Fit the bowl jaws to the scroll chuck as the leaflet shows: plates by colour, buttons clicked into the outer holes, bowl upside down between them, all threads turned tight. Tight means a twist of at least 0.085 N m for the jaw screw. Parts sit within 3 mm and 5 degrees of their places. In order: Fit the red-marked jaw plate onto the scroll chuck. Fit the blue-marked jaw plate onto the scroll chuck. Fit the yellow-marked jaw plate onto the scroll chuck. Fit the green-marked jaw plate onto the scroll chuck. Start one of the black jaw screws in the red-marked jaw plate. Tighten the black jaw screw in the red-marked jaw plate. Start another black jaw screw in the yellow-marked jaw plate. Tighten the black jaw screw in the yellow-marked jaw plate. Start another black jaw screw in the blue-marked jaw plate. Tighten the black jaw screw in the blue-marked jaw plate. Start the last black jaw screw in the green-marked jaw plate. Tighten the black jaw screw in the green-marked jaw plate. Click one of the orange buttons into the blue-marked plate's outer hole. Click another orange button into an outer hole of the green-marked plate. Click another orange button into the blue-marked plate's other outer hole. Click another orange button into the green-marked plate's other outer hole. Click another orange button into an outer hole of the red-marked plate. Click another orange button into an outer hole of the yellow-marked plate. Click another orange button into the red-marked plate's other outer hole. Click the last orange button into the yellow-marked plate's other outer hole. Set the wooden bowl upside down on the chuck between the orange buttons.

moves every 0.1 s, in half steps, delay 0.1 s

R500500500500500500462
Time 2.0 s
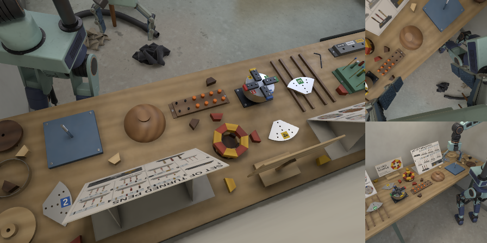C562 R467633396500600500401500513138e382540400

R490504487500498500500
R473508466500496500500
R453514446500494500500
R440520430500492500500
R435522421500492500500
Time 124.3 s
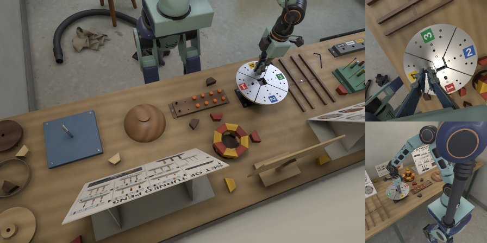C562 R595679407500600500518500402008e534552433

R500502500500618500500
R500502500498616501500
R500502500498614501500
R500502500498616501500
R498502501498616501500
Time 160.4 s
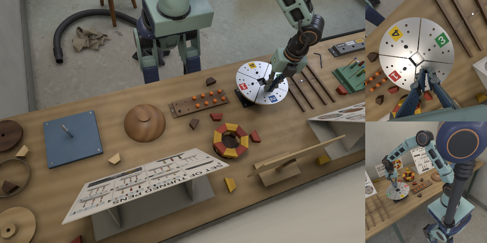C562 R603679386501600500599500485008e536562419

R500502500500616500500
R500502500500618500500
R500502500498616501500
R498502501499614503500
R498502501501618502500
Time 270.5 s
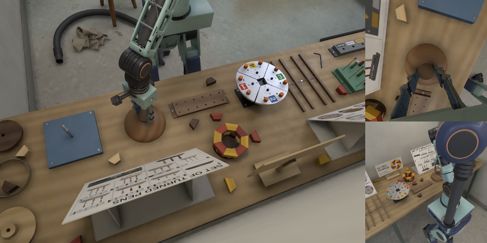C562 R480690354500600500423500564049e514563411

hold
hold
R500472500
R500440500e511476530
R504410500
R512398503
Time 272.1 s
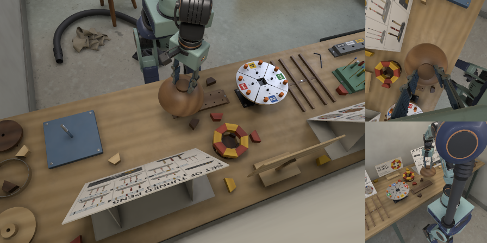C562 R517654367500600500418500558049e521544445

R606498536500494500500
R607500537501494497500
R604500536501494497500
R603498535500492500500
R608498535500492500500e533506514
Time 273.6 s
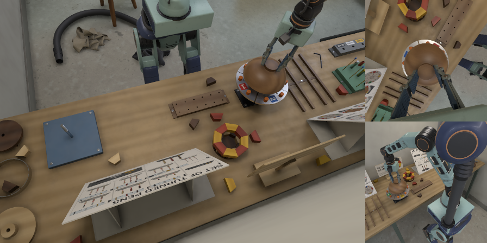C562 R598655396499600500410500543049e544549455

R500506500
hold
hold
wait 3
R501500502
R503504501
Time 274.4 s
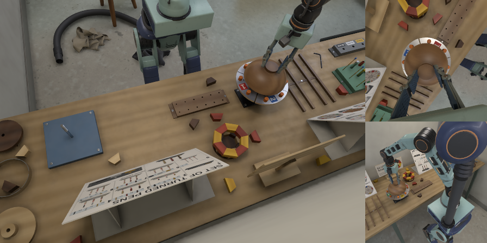C562 R598658396500600500409500542048e545550455

R503506501
R501506502
R500508500
R500512500
R500516500
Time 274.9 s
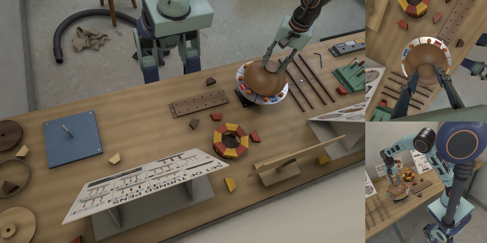C562 R599660396500600500409500542048e546550454

R498516501
R500516500
R500516500
R500512500
R500506500
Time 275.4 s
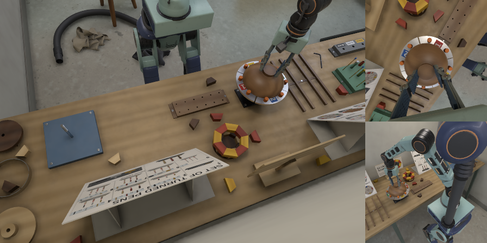C562 R599664396500600500409500542049e548551453

R500506500
hold
hold
R500504500500500500521
R500500500
hold
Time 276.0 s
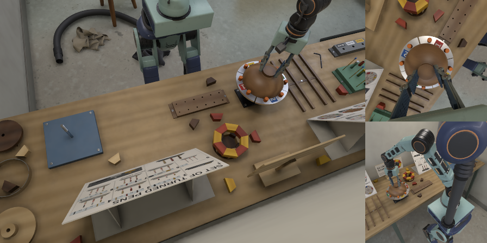C562 R599665396500600500410500543051e548552453

hold
hold
hold
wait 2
R500476500
R496448502
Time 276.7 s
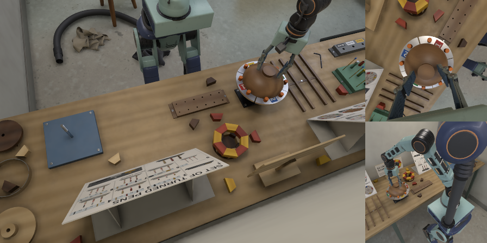C562 R599664396500600500409500543070e548551453

R484426514
R470420527
R457432537
R451450542
R459468536
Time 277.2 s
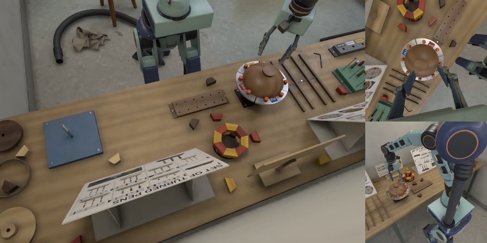C562 R593647401501600499409501542070e535544459

R473480523
R487490510
R495498504
hold
hold
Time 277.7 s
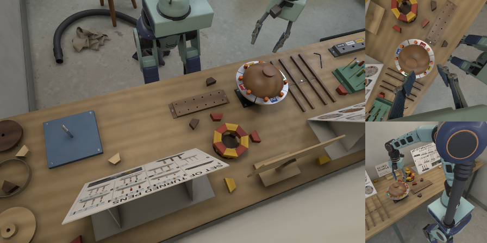C562 R586642407501600500409501542070e526541463

hold
hold
hold
hold
hold
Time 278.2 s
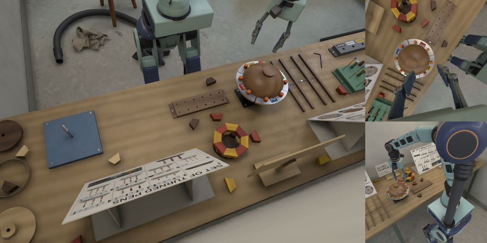C562 R587642407500600500409500542070e526541463

hold
hold
hold
hold
hold
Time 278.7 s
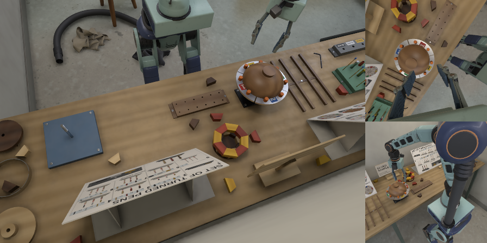C562 R587642407500600500409500542070e526541463

done
